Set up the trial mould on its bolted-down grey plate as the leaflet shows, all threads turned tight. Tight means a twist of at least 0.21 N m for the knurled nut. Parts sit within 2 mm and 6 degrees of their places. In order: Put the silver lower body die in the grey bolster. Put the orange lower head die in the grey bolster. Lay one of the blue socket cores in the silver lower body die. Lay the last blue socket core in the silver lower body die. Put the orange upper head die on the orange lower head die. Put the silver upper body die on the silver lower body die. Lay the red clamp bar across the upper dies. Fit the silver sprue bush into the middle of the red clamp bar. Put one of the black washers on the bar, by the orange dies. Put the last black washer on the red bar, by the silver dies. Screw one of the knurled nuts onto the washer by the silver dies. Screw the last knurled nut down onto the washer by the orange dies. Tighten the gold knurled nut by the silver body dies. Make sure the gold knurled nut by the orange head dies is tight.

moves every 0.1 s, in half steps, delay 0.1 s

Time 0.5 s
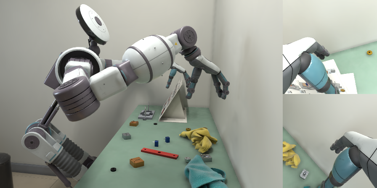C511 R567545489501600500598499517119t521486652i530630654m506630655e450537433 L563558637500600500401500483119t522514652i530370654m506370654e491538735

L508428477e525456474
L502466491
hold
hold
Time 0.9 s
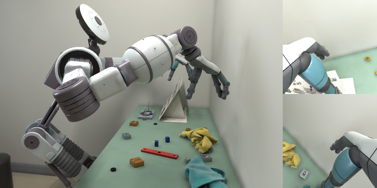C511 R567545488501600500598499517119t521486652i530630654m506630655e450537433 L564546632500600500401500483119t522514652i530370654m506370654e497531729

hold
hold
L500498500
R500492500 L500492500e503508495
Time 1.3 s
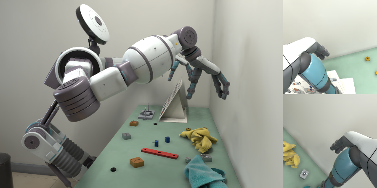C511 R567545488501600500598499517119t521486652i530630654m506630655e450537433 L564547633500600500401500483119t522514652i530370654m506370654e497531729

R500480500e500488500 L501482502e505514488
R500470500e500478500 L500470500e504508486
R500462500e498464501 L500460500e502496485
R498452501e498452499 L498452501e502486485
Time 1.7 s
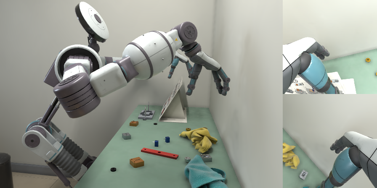C511 R567540488501600500598499517119t521486652i530630654m506630655e450534433 L565541633500600500401500483119t522514652i530370654m506370654e498532727

R498442501499500498500e498444499 L498444501e503480482
R500446500e496444499 L500446500501500498500e502476485
R500452500e496448499 L500452500e498472488
R500458500e494450500 L500458500e495470491
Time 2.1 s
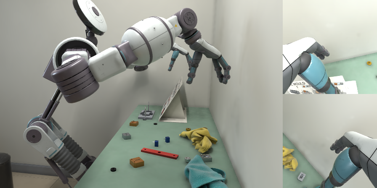C511 R567528488502600500598498517119t521486652i530630654m506630655e450522433 L564529633501600501401501483119t522514652i530370654m506370654e498528724

R500456500502500499500e493446498 L500458500e493466492
R498454501e491444498 L500456500e493464492
R498454501e491440498 L498454499e493466492
R500452500499500498500e489434497 L498452499e493466490
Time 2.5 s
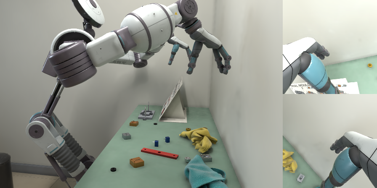C511 R567518488502600501598498517119t521486652i530630654m506630655e448510433 L564519633501600501401502483119t522514652i530370654m506370654e497521722

R500454500e487428498 L498454501e491464490
R500458500e484428496 L500458500499500498500e488462493
R498460501e482420497 L500458500e486464494
R498458501e476406497 L498458501e484464490
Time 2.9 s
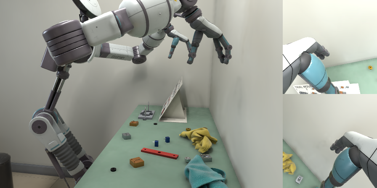C511 R567508488502600500598498517119t521486652i530630654m506630655e446494432 L564509633502600500401502483119t522514652i530370654m506370654e495513720

R500456500e472384498 L498458501e482462489
R500458500e470372503 L500460500e480462489
R499460498e473378506 L500462500e480464487
R500466500e480390508 L500466500e479468485
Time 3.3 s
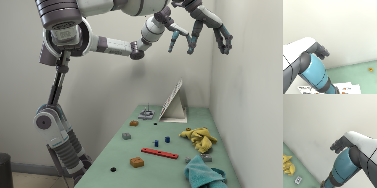C511 R567498488502600500598498517119t521486652i530630654m506630655e440468432 L564499633502600500401502483119t522514652i530370654m506370654e491504718

R502470499e484400511 L502472499e476474482
R504480501e489406514 L502482499501500502500e471478481
R504492501501500502500e496426514 L502494501e474490483
R502508501e503464510 L502510501499500502500e485510486
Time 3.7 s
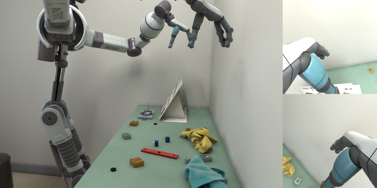C511 R567492488502600500598498518119t521486652i530630654m506630655e437445434 L564494633501600501401501483119t522514652i530370654m506370654e486498714

R502514501e505496503 L504516501e497520490
R504502499500500500500e504510499 L504502499
Re495504497
hold
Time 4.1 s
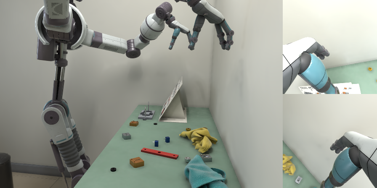C511 R568495488500600500598500518119t521486652i530630654m506630655e437440436 L565496633500600500401500483119t522514652i530370654m506370654e484501712

hold
R498498499500502500500
R500506492500504500500
R498514480501508502500
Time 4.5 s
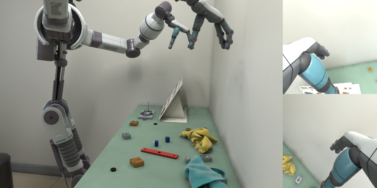C511 R567494488500600500599500517119t521486652i530630654m506630655e437440436 L564496633500600500401500483119t522514652i530370654m506370654e484500712

R495524468501512504500
R490532459501516504500e488536487
R488544453502520506500e489550484
R487554450500524508500e492554486
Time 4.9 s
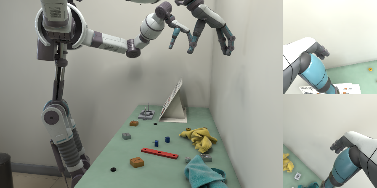C511 R566501481498600501600502507119t521486652i530630654m506630655e435445434 L565496633500600500401500483119t522514652i530370654m506370654e484500712

R486564448500526508500
R486574448500528508500
R487584450500532508500e497574489
R487590456500534508500e500580494 L500498500
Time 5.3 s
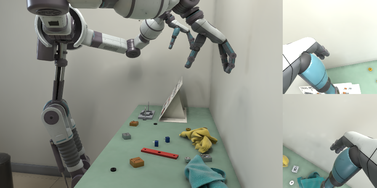C511 R562516469492600504599509486119t521486652i530630654m506630655e433459431 L565496633500600500401500483119t522514652i530370654m506370654e484500712

R488596466498534509500e503584497
R489600478498534509500e507586504
R495602491498536509500e515592508
R502592501495534506500e521594515
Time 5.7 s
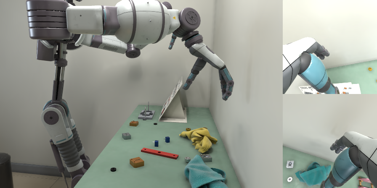C511 R560538463487599508591516461119t521486652i530630654m506630655e434478430 L564496633500600500401500483119t522514652i530370654m506370654e484500712

R505594515493532504500e527598521
R508590527493532504500e535590527
R515578537494530500500e541582532
R520568544491528498500e542576535
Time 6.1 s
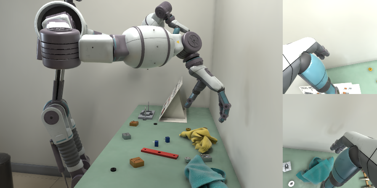C511 R562557467486599509578517439119t521486652i530630654m506630655e440498434 L564496633500600500401500483119t522514652i530370654m506370654e484500712

R522560552491524497500e545572539
R525546555490522495500e546562541
R524540558491520492500e546554541
R525526557491518492500e543546539
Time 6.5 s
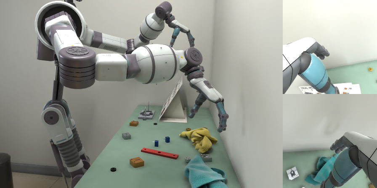C511 R567570478490599505565510425119t521486652i530630654m506630655e449513442 L565496633500600500401500483119t522514652i530370654m506370654e484500712

R524520553491514492500e541540538
R523514549493512492500e535530533
R519510542495510491500e529524529
R512506534496508493500e522518525
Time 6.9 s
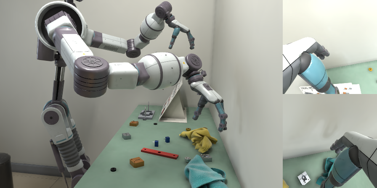C511 R572573489497600501557502418119t521486652i530630654m506630655e458522451 L565495633500600500401500483119t522514652i530370654m506370654e484500712

R509504524496506495500e516512518
R506498513
R502504506
R501502502
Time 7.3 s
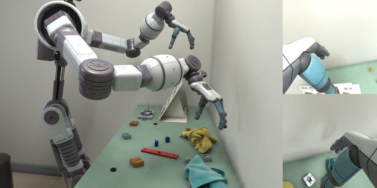C511 R574574494500600499554499416119t521486652i530630654m506630655e462525455 L564496633500600500401500483119t522514652i530370654m506370654e484500712

hold
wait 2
Ri499500500m500495500
Ri497500500m500471496
Ri494500499m501438475
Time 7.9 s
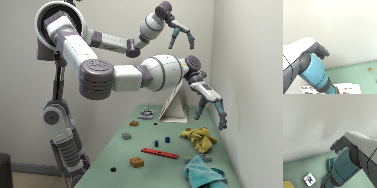C511 R574574494500600499554499416119t521486652i530630654m506629654e462525455 L564496633500600500401500483119t522514652i530370654m506370654e484500712

Ri493500499m502438452
Rm502461449
Rm502485469
Rm501496489
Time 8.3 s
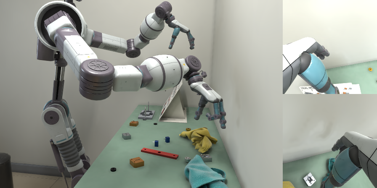C511 R574574494500600499554499416088t521486652i522629653m508559609e462525455 L565496633500600500401500483119t522514652i530370654m506370654e484500712

Rm500498493
Rm500499495
hold
hold
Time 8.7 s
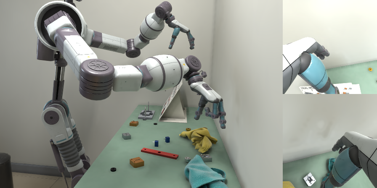C511 R574574494500600499554499416086t521486652i522629653m508555594e462525455 L565496633500600500401500483119t522514652i530370654m506370654e484500712

hold
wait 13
R501514502500508500500t500501500i500492502 L494498500497512503500e491488519
R503534503500516500500t500505501i500488502 L484494503491526505500e480480539
R506566507500528500500t500508501i500486501 L471490507483548507500e467500552
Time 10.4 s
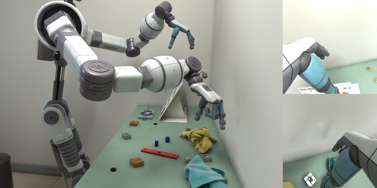C511 R574576494500600499551499414082t522487652i522625654m508554593e462526455 L563495632499600499401499489119t522514652i530370654m506370654e483499713

R509592508498538499500t500509501i500489500 L461486510474570510500e458526548
R509604510498544499500t500510500i500490500 L455484509467582508500
R511598509498544499500t500510500 L452480508461586503500
R504578505498532501500t500511500i500494500 L450484507456586501500
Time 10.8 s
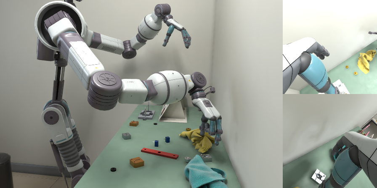C511 R576596495500600499524499403062t522499653i522609654m508554593e467537466 L554492633489598483409497542119t522514652i530370654m506370654e475502723

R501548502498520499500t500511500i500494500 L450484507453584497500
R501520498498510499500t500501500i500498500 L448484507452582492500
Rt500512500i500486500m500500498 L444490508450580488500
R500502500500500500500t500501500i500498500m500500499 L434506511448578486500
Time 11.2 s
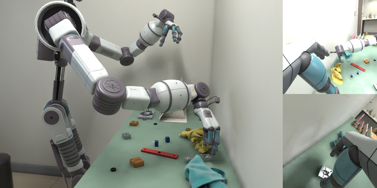C511 R577605496500600498511498401050t522508653i522604655m508554593e469544475 L542488634477590462451522584119t522514652i530370654m506370654e470516723

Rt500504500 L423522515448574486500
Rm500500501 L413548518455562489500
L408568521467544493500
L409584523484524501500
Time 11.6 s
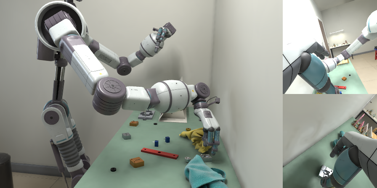C511 R577605496500600498512498401044t522513653i522601654m508554593e469544475 L525495636464577448498556583119t522514652i530370654m506370654e465534715

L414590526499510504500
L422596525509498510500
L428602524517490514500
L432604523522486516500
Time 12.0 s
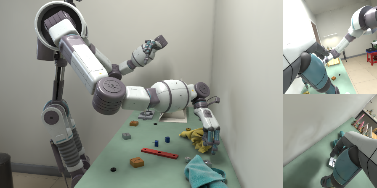C511 R577605496500600498512498401044t522513653i522601654m508554593e469544475 L507515641459576449499555583119t522514652i530370654m506370654e447549720

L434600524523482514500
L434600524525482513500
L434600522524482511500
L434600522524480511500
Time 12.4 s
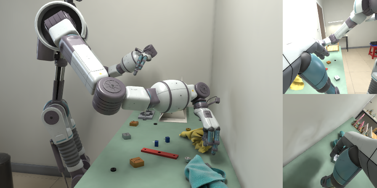C511 R577605496500600498512498401044t522513653i522601654m508554593e469544475 L492537647457580457482539590119t522514652i530370654m506370654e423554730

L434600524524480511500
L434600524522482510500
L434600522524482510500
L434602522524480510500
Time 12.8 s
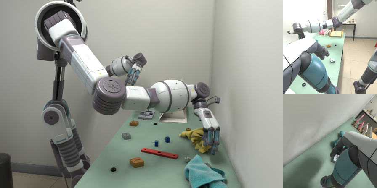C511 R577605496500600498512498401044t522513653i522601654m508554593e469544475 L477560652456583465466521592119t522514652i530370654m506370654e400552739

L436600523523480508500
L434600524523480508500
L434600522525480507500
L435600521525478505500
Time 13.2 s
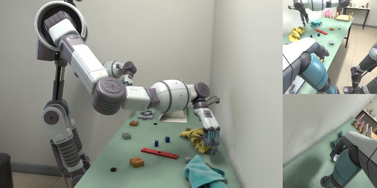C511 R577605496500600498512498401044t522513653i522601654m508554593e469544475 L463583658455585473451501587119t522514652i530370654m506370654e379546745

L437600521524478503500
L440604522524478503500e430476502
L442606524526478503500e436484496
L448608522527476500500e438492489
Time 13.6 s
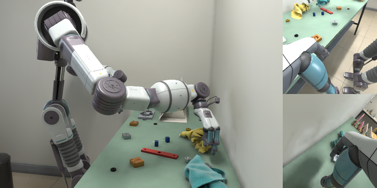C511 R577605496500600498512498401044t522513653i522601654m508554593e469544475 L449606663455587481437484576119t522514652i530370654m506370654e362539748

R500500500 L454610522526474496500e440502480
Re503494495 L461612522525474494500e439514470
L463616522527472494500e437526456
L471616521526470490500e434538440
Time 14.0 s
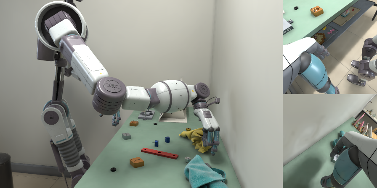C511 R577605496500600498512498401044t522513653i522602654m508554593e470544474 L439631668459591490424472558119t522514652i530370654m506370654e349540743

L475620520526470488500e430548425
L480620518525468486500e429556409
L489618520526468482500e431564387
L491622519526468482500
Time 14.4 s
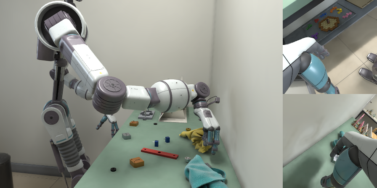C511 R577605496500600498512498401044t522513653i522602654m508554593e470543474 L435657673468595498410471533119t522514652i530370654m506370654e335550728

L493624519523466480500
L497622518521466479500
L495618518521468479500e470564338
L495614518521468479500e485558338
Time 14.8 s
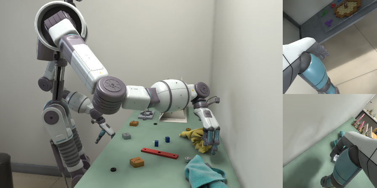C511 R577605496500600498512498401044t522513653i522602654m508554593e470543474 L434684678480598506402480505119t522514652i530370654m506370654e323564699

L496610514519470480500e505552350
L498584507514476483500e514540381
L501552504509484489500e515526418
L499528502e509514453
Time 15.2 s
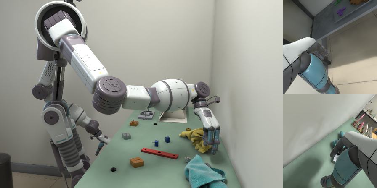C511 R577605496500600498512498401044t522513653i522602654m508554593e470543474 L434704681491599513402493484119t522514652i530370654m506370654e323574671

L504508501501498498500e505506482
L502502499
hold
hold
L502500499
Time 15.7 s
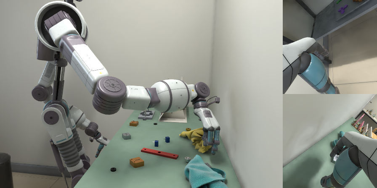C511 R577605496500600498512498401044t522513653i522602654m508554593e470543474 L434706681492599514402495482119t522514652i530370654m506370654e325576666

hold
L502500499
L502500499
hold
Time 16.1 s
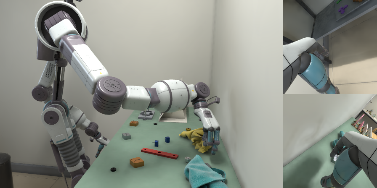C511 R577605496500600498512498401044t522513653i522602654m508554593e470543474 L434706681492599514402495482119t522514652i530370654m506370654e325576666

hold
R493496485500498500500
R486490467500496500500
R474480441500492500500
R467476424500490500500
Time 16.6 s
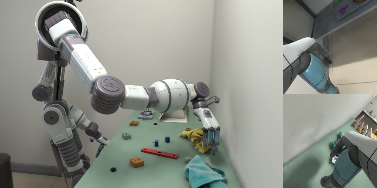C511 R575604492500600498513498401044t522513653i522602654m508554593e468542471 L434706681492599514402495482119t522514652i530370654m506370654e325576666

R472478433502492499500
R480486456502494499500
R492494480
hold
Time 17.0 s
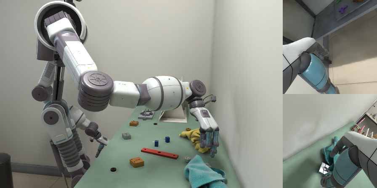C511 R569600479501600498519498402044t522513653i522602654m508554593e459536460 L434706681492599514402495482119t522514652i530370654m506370654e325576666

hold
hold
R503514497t500502500i500498500
R505532494t500506500i500495500e504504507
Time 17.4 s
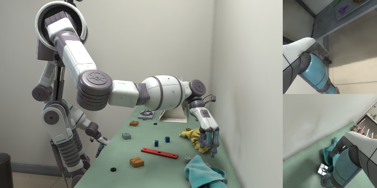C511 R569599479501600498520498402044t522513653i522602654m508554593e458535459 L434706681492599514402495482119t522514652i530370654m506370654e325576666

R506556492t500509500i500492500
R510568491498500501500t500511500i500490500
R505564494t500511500i501489500
R502540499t500510500i501489500
